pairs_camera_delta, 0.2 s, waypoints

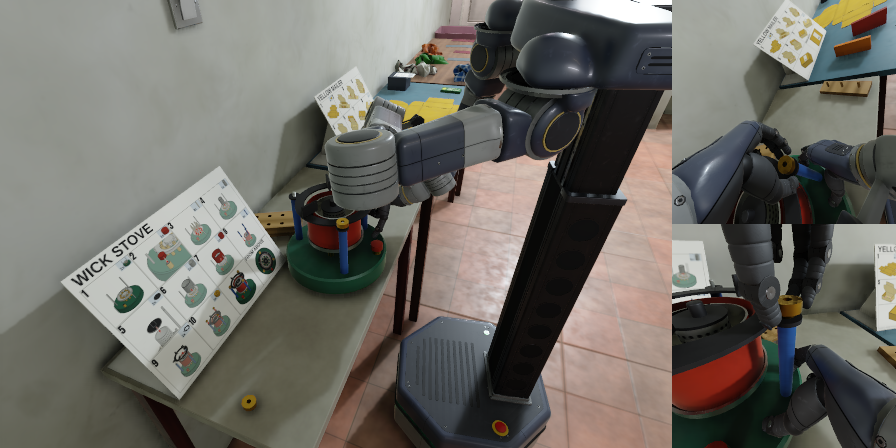R 80 3 1051, -48 85 23, -60 -50 62, 76, tips 16 1 124, 23 92 126, 6 92 125, -10 41 66, -21 39 59. L 76 -112 973, 5 81 59, 40 52 -75, 32, tips 15 -23 125, 24 -70 125, 6 -70 125, -10 -40 66, -21 -39 59. Base. Camera 700, -4 -80 -59

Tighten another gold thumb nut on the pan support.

R: position x=+0 y=+7 z=+5 rotation rx=+1.2 ry=+0.0 rz=-0.2 grip=-4 thumb thumb_x=-12 thumb_y=+1 thumb_z=-1 index index_x=+0 index_y=+0 index_z=+0 middle middle_x=-2 middle_y=-2 middle_z=+0 ring ring_x=+0 ring_y=+0 ring_z=-1 little little_x=+0 little_y=+0 little_z=+0 | L: position x=-2 y=-2 z=+2 rotation rx=-2.0 ry=-43.1 rz=-31.0 grip=-1 thumb thumb_x=+0 thumb_y=+0 thumb_z=+0 index index_x=+0 index_y=+1 index_z=+0 middle middle_x=+0 middle_y=+0 middle_z=+0 ring ring_x=+0 ring_y=+0 ring_z=+0 little little_x=+0 little_y=+1 little_z=-1 | base forward=+0 left=-1 turn_left=+0.0
